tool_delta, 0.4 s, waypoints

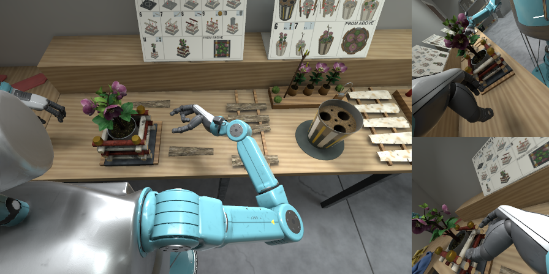R -109 593 415, -95 22 -19, -18 8 98, 39, tips 15 10 124, 15 84 126, 6 44 74. L -551 614 439, 0 100 0, -98 0 -20, 45, tips 15 -17 124, 21 -76 125, 4 -77 125. Base. Camera 787, 0 86 51, 100 1 0

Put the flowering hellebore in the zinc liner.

done
